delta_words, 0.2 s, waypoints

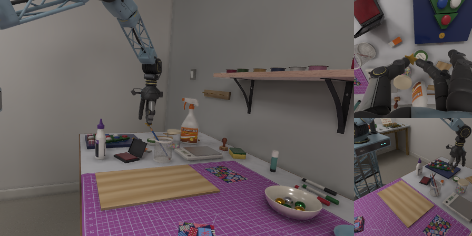R -135 195 1165, -1 100 0, -32 0 95, 15, tips 0 -21 176, 30 95 176, 0 17 179, -30 95 177. Camera 344, 1 15 99, 100 -7 0

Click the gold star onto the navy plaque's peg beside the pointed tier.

R left 36 down 23 away 40 cw 5 close 15t500509497i500500500m500486495r500500500
